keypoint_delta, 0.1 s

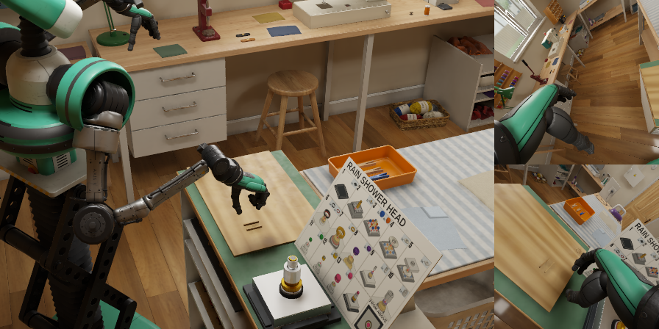R 2 1050 1365, 0 100 -2, 85 1 52, 39, tips 15 19 124, 24 73 125, 6 74 125, -10 40 66, -21 39 59. L -328 785 1881, 0 100 0, -61 0 -80, 96, tips 15 12 123, 21 -106 124, 4 -106 125, -13 -107 122, -28 -104 102. Base. Camera 1189, 0 56 83, 100 0 0

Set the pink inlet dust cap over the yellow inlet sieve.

R476512549496499498503499503t500500500i500501500m500501500r500500501l500500500 L500500500 B500500500
